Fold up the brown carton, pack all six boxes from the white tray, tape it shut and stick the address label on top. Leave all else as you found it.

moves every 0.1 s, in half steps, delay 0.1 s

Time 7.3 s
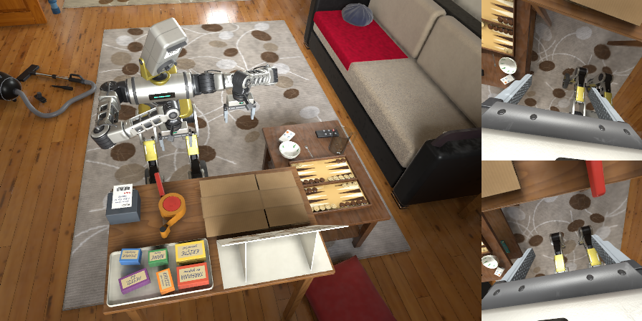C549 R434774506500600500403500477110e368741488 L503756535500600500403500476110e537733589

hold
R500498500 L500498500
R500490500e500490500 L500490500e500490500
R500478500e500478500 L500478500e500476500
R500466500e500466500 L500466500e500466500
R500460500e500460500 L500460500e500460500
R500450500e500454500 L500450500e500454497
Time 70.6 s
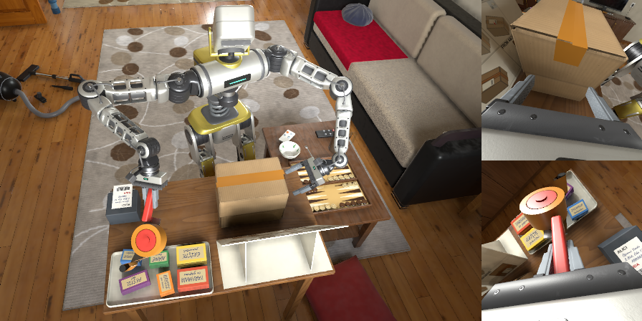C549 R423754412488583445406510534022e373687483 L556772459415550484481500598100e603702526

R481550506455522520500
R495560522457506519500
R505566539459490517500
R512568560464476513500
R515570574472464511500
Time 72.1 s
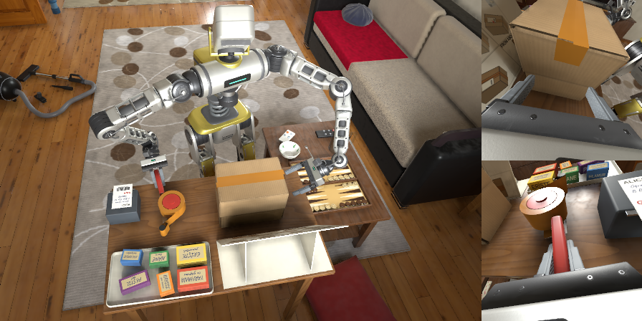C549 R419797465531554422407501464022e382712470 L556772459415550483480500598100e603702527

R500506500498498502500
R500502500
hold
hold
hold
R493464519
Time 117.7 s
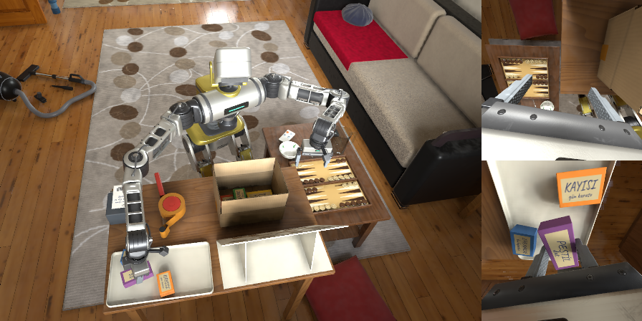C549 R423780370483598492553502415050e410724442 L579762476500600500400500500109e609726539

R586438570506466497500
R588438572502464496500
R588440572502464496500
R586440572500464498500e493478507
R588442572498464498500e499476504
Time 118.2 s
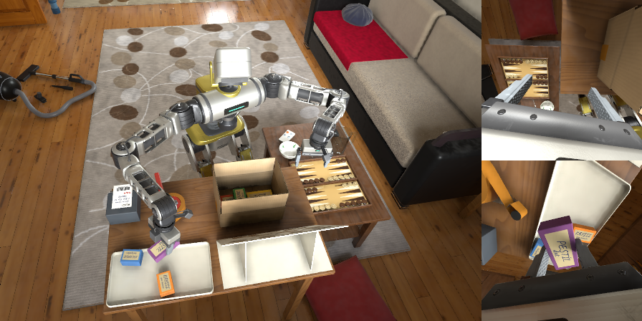C549 R446763389488599488578502437050e403719446 L578762476500600500400500500109e609726538

R589442576498464498500e506476501
R589446576498464500500
R589450576498464500500
R591454578496464499500
R593458579496464499500
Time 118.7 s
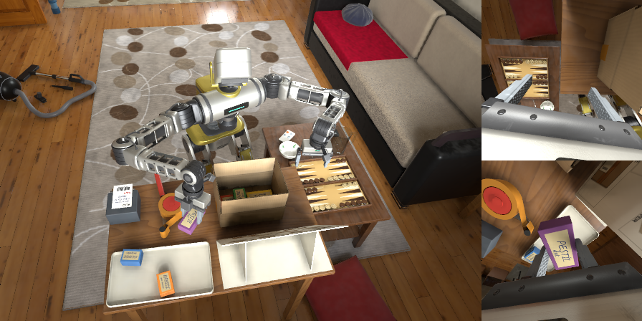C549 R470749409494598481594499466050e407713445 L578762476500600500400500500109e609727538

R594462581496464501500
R596468581498466502500
R596474581498468500500e567462484
R596482581500470500500e574460487
R598488583500470500500
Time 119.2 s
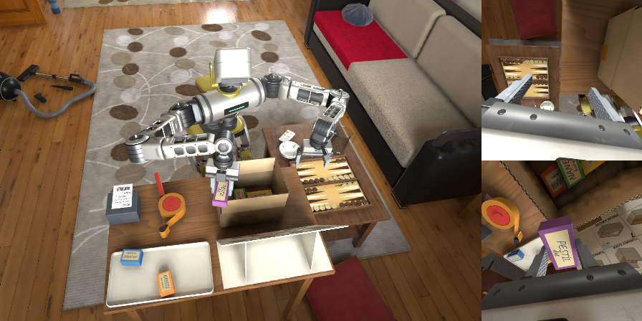C549 R496742431499597477600500496050e423704440 L578762476500600500400500500109e609726538

R600494582500472500500
R599500579500476500500
R593506575502478500500
R584510567504482499500
R558508548504488499500
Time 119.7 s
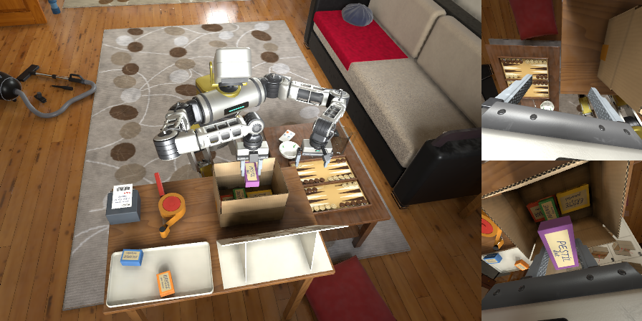C549 R519743450503598479599501515050e449699440 L579762476500600500400500500109e609726538

R531504524502494498500
R511500507
hold
hold
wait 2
R500548500
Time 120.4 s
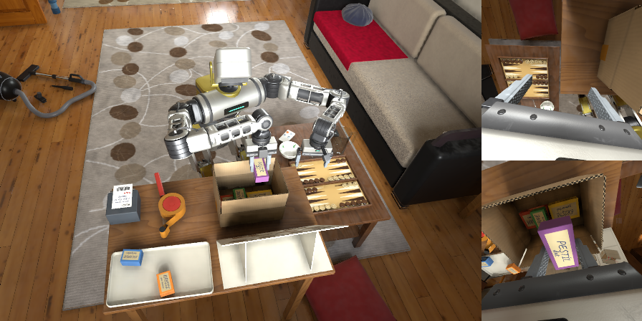C549 R523744453504598480598500518050e453698440 L579762476500600500400500500109e609726538

R500596500
R498616500e504546484
R500612500e506544487
R500612500500498500500
R500610500
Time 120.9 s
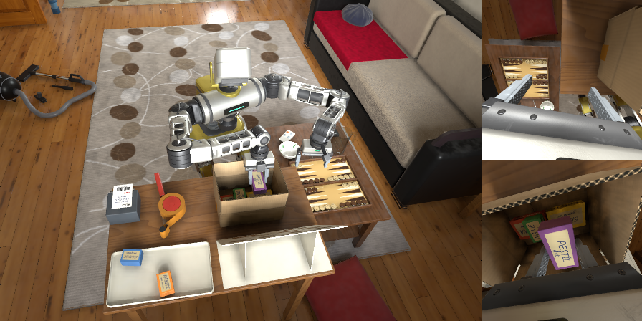C549 R523769453504598480598500518050e454711436 L579762476500600500400500500109e609726539

R500590502
R500566502
R500540500
R500518500
R500504500
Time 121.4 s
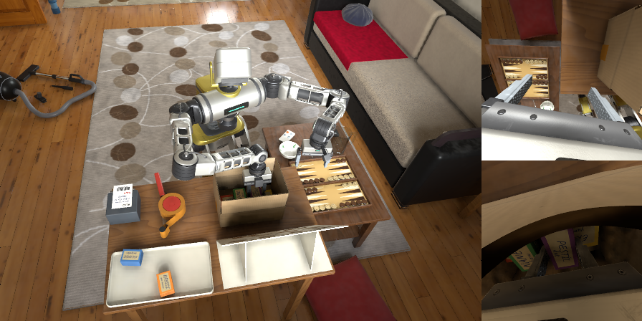C549 R523789453504598480598500519050e456719435 L579762476500600500400500500109e609726538

hold
hold
R500500500500500500514
R500500500500500500510
hold
hold
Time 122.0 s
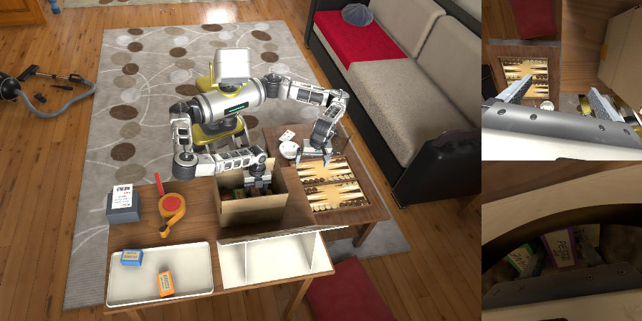C549 R523789453504598480598500519060e456719435 L579762476500600500400500500109e609727538

R500470500
R500416500
R500376500e486430512
R500364500e488428517
R495370489496498503500
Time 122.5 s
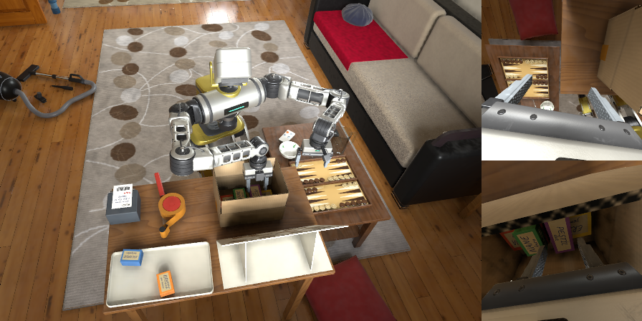C549 R523766453504598479598500519060e454707437 L579762476500600500400500500109e609727538

R487382472489496507500
R473410442478488513507
R454448405467478522500
R441476381466470528512
R433488378470464528500
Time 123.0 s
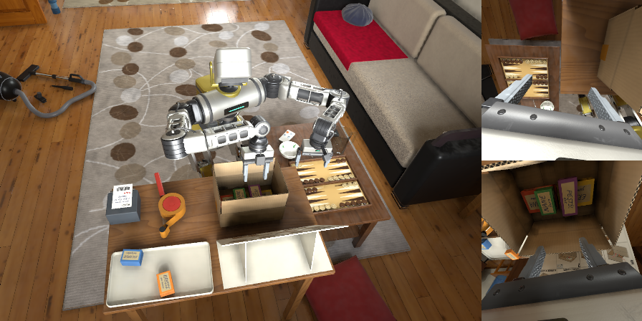C549 R515746437496592461594516529074e446698440 L579762476500600500400500500109e609727538

R428498386479460525506e424508498
R423508393489454525500
R418518401499450522506
R415528408509448521500
R416534415514446520503
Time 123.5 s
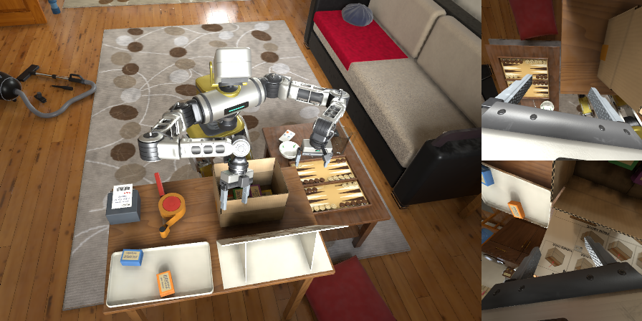C549 R492748406496587451565539565086e423705440 L579762476500600500400500500109e609726539

R415540421518446518500
R415544424520448519500
R415548426522448519500
R414552428523450521500e483518504
R414556430523452523500
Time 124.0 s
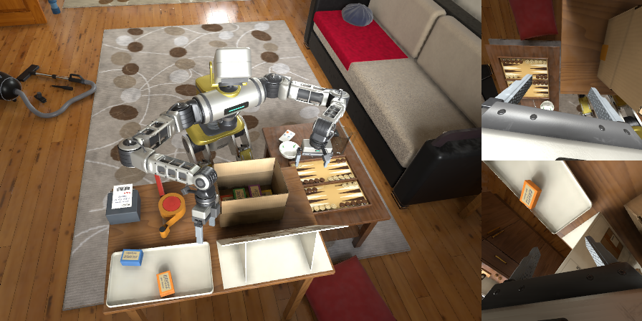C549 R469761385500595469520531593089e410714443 L578762476500600500400500500109e609726539

R416558431525452523500
R416564433527452526500
R423562438525456527500
R431560443521460527500
R446548453517468522500
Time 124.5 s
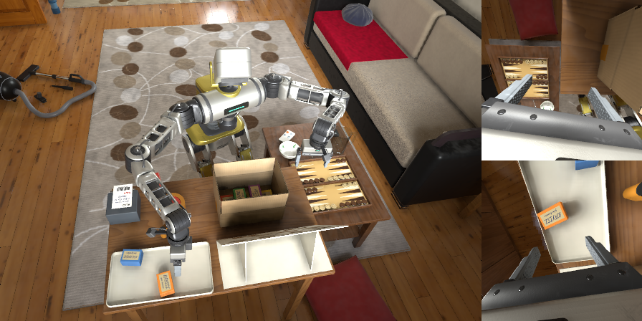C549 R449775369488599488479509597089e421720437 L578762476500600500400500500109e609726539

R467530472510482513500
R489512489505492507500
R499502496
hold
hold
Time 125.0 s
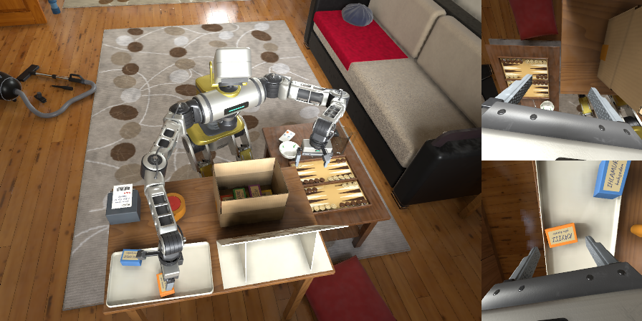C549 R443781364481598494467500594089e429723435 L579762476500600500400500500109e609726538

hold
hold
R502530500
R502562500
R502572500
